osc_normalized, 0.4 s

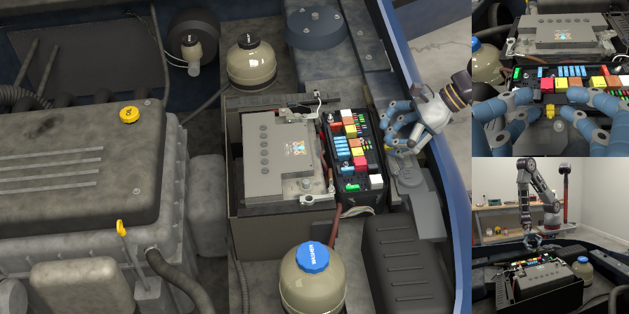R 634 -299 31, 77 1 -64, 0 -100 -1, 38, tips 18 -27 131, 18 27 131, -18 21 147, -18 -22 147. Camera 923 535 889, 5 -70 -72, -99 4 -11

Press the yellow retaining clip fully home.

[0.008, 0.000, 0.037, -0.002, 0.029, 0.000, 0.40, 0.000, 0.000, 0.000, 0.000, 0.000, 0.000, 0.000, -0.007, -0.001, 0.000, 0.000, 0.000]
